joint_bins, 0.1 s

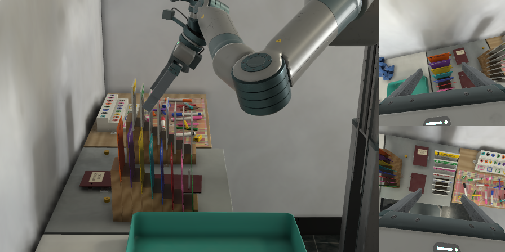R joints 74 46 -85 137 65 -94 90, 473 -188 334, 23 0 -97, 0 -100 0, 128. L joints 52 47 -63 137 38 -93 71, 557 192 340, 55 -9 -83, -9 -99 5, 128. Torso joints 898. Base. Camera 480 1567 760, -1 -94 -34, -100 1 1

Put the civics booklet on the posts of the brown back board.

128 128 128 128 128 128 128 255 131 126 125 128 131 122 132 255 128 128 128 128
